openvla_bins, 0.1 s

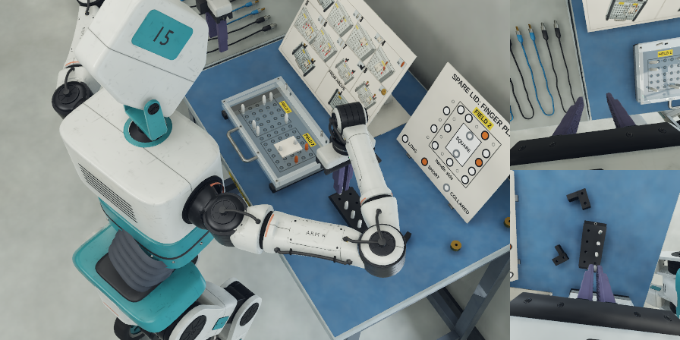R 210 38 1587, 4 57 82, -88 40 -24, 8. L -103 -364 1821, 4 58 82, 46 71 -53, 56. Base. Camera 1402, -4 -58 -82

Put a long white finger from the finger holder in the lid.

122 115 129 128 128 128 0 128 128 128 128 128 128 111 128 128 128
